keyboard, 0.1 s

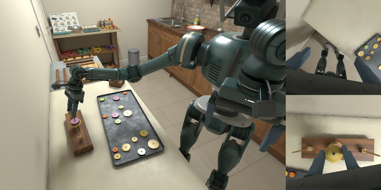R -357 534 617, -27 93 -25, -67 0 74, 42. L 211 286 257, 0 100 0, -80 0 60, 110. Base. Camera 690, 0 57 82, 100 0 0

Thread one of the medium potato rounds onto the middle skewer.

R> a1 f13 x2
